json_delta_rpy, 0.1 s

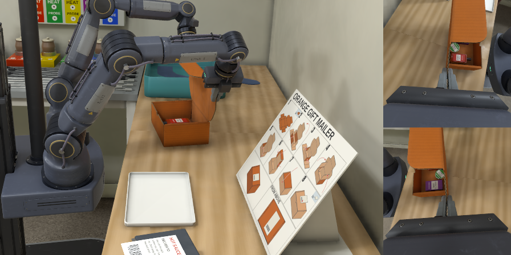R 517 -167 179, -3 56 -83, 100 2 -2, 2. L 512 147 180, 0 -56 -83, -100 -2 2, 2. Base. Camera 83 -1623 677, 22 90 -37, 97 -23 3

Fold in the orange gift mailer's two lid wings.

{"right": {"position": {"x": -1.4, "y": 0.4, "z": 0.0}, "rotation": {"roll": -0.4, "pitch": -0.1, "yaw": -2.0}, "grip": 0.00}, "left": {"position": {"x": -4.0, "y": 0.0, "z": -0.2}, "rotation": {"roll": 0.1, "pitch": 0.0, "yaw": 4.0}, "grip": 0.00}}
